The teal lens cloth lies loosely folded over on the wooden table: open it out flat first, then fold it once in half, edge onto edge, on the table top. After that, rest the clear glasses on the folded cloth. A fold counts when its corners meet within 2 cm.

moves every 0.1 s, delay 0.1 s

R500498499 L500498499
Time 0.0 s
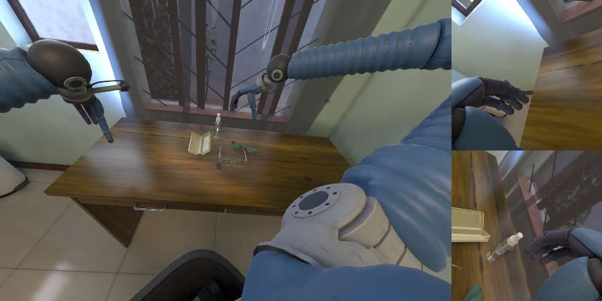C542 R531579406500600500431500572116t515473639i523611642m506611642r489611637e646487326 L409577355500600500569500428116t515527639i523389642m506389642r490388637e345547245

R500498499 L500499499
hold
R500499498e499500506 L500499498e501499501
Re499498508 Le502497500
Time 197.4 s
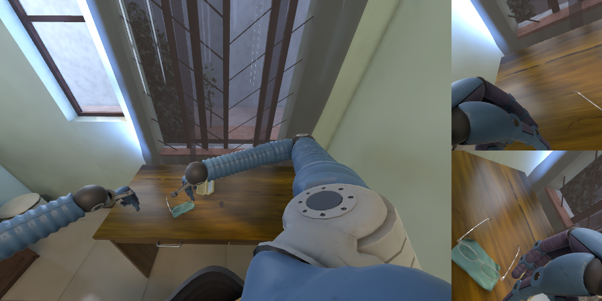C536 R460651368503600496446505584021t515523645i523560643m506560642r491532570e590592389 L398653355525597506539495408005t517473644i515440642m506466581r491468571e332581224

done
